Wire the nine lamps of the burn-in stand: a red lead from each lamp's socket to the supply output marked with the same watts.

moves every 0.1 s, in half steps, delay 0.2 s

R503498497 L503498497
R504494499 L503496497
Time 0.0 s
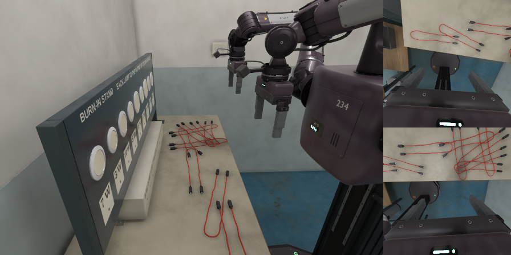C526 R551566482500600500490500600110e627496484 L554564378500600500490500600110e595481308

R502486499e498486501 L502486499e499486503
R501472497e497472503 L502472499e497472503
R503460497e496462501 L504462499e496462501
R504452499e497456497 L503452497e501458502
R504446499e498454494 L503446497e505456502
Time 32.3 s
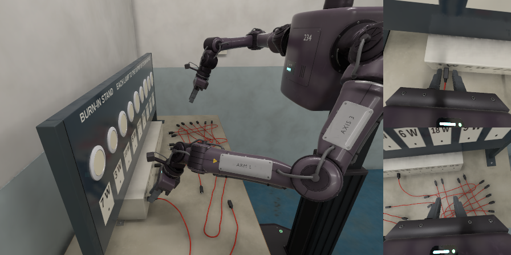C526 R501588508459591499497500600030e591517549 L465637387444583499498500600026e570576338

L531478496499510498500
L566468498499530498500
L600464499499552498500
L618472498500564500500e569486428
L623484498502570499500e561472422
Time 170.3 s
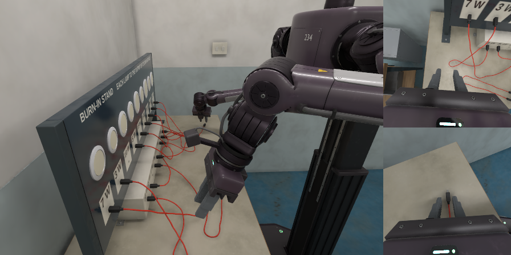C526 R522641560516584552596500472026e601577515 L506589329459591499497500600030e595522288

hold
hold
hold
R501500497
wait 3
R506506504498502501500
R508514510
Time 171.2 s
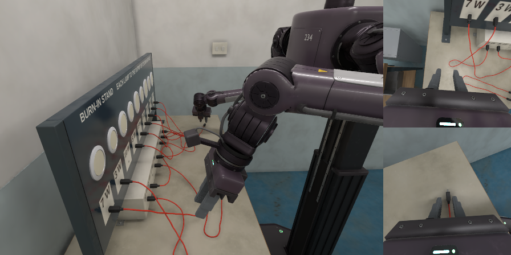C526 R522641560516584552596500472026e601577515 L506589329459591499497500600030e595522288

R509522511500502500500
R509528511500504500500
R508526508
R506518504
R503510501501500502500e494496507
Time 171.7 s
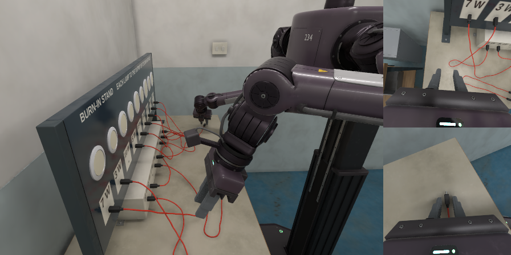C526 R524647563517584551595499469026e600577514 L506589329459591499497500600030e595522288

R502506499
R503502501
hold
hold
hold
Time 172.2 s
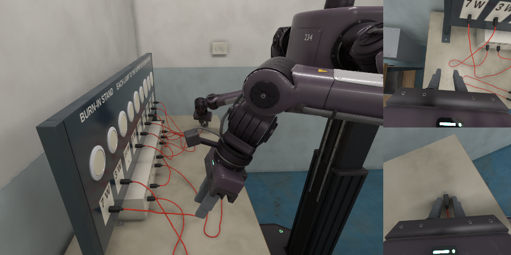C526 R524649563517584551595500469026e600577515 L506589329459591499497500600030e595522288

R502498499500500500474
hold
hold
hold
hold
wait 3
